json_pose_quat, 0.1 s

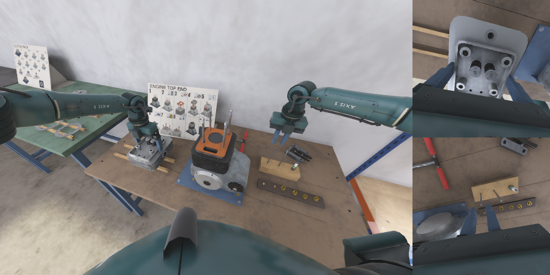R 476 -356 185, 0 -1 -100, -45 -89 1, 20. L 570 188 137, -1 1 -100, -46 -89 0, 106. Base. Head -7 43. Camera 113 -10 582, 73 -9 -68, -13 -99 0
{"right": {"position": [0.476, -0.356, 0.185], "rotation": [0.006, 0.973, -0.232, 0.000], "gripper": 0.020}, "left": {"position": [0.570, 0.188, 0.137], "rotation": [0.002, -0.972, 0.237, 0.004], "gripper": 0.106}, "base": [0.000, 0.000, 0.000], "head": [-0.127, 0.749]}

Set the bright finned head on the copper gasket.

{"right": {"position": [0.475, -0.356, 0.185], "rotation": [0.006, 0.973, -0.232, 0.001]}, "left": {"position": [0.572, 0.190, 0.198], "rotation": [0.002, -0.972, 0.237, 0.000], "gripper": 0.085}, "head": [-0.124, 0.749]}
